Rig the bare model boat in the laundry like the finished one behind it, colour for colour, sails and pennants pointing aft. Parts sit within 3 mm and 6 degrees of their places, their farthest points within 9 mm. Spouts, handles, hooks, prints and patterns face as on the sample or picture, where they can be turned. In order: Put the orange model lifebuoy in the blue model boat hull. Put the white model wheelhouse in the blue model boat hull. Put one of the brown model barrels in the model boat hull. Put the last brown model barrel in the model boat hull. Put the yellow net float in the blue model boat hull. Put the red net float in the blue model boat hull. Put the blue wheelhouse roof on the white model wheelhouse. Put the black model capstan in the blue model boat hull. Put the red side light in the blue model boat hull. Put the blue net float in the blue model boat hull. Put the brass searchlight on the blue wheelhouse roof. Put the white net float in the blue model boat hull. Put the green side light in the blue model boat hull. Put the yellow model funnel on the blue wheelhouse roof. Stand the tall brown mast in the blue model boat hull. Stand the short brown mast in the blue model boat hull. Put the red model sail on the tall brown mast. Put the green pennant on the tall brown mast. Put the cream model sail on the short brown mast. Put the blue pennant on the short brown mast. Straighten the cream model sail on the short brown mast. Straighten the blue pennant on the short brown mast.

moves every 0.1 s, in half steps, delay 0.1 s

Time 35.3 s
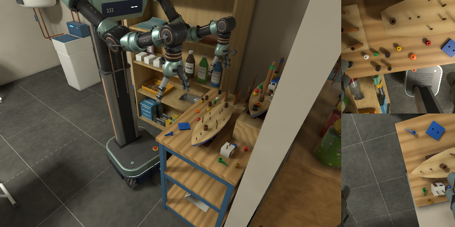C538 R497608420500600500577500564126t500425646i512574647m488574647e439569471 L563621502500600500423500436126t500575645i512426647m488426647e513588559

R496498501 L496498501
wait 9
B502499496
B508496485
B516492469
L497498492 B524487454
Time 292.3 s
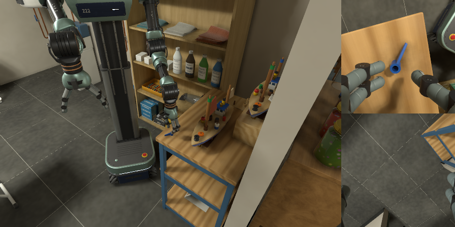C538 R415609400500600500598500521126t500425646i512574647m488574647e386570472 L496685452503600497443504582035t500526645i512475647m488474646e476598526

hold
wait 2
L500498500
hold
L500498500
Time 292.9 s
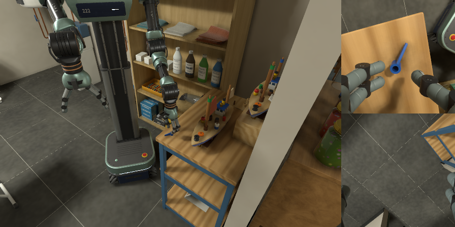C538 R415609400500600500598500521126t500425646i512574647m488574647e386570472 L496685452502600497443504582035t500526645i512475647m488474646e476598526

hold
hold
hold
L500506500500498500500t500495500i500505500m500504500
L500514500
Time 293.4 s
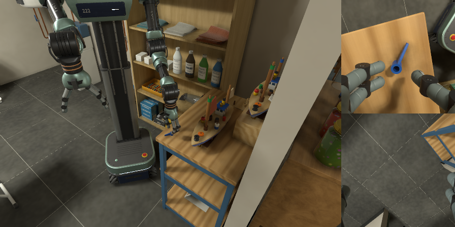C538 R415609400500600500598500521126t500425646i512574647m488574647e386570472 L496685452502600497443504582035t500526645i512475647m488474646e476598526

L500518500499498501500i500505500m500504500
L499518501t500495500i500505500m500504500
L499516501i500505500m500504500
L499514501t500496500i500505500m500504500
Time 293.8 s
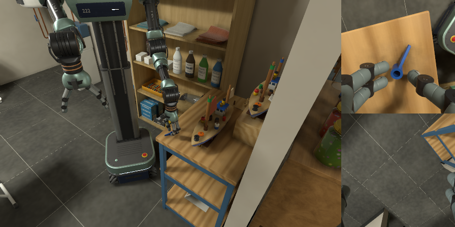C538 R415609400500600500598500521126t500425646i512574647m488574647e386570472 L496689451502600497442503581023t500520645i512481647m488479646e477597524

Lt500496500i500505500m500504500
Lt500496500i500505500m500504500
Lt500496500i500505500m500504500
Lt500496500i500505500m500504500
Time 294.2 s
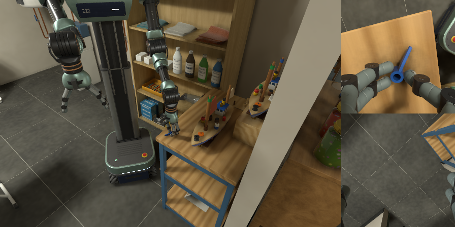C538 R415609400500600500598500521126t500425646i512574647m488574647e386570472 L496691451502600497442504581014t500516645i512486647m488483646e477596522

Lt500496500i500505500m500504500
L499496504t500501500i500501499m500504500
L503482506500504500500t500501500i500500499m500504500
L509466508500510500500t500493498i500506498m500503499
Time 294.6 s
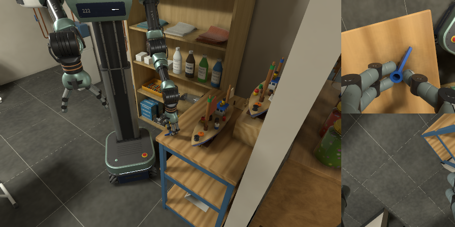C538 R415609400500600500598500521126t500425646i512574647m488574647e386570472 L496690452502600497442504581009t500514646i512489647m488487647e477596523

L519458518500520500500t500486494i500510496m500506497
L529458527501528499500t500486494i500510496m500506497
L536460531501536499500i500510496m500508497
L536464531501538501500
